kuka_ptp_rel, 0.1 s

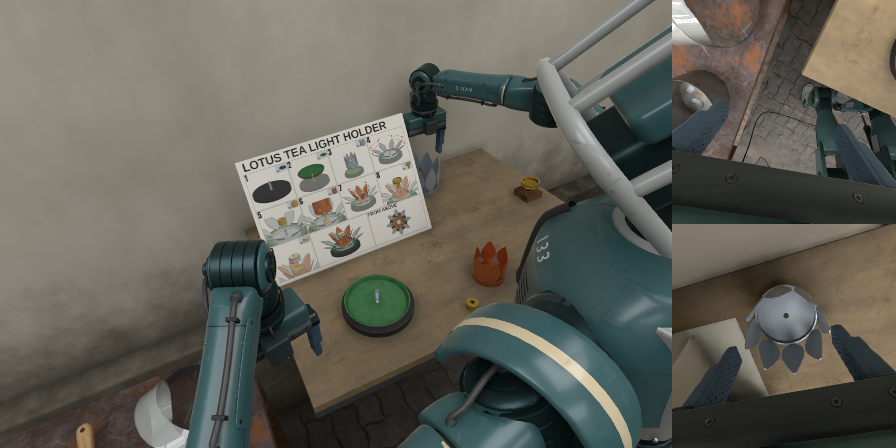R joints 95 32 -97 44 -84 89 -148, 621 -330 973, 0 1 -100, -35 -94 -1, 94. L joints 64 82 -41 126 101 -111 37, 321 352 1050, -1 0 -100, -13 -99 0, 110. Torso joints 385. Base. Camera -4 452 1571, 62 -45 -64, -66 -75 -11

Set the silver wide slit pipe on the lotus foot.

R: PTP_REL {A1 -0.30, A2 0.17, A3 -0.03, A4 0.44, A5 -0.07, A6 -0.38, A7 0.45}
R: GRIP(109.8)
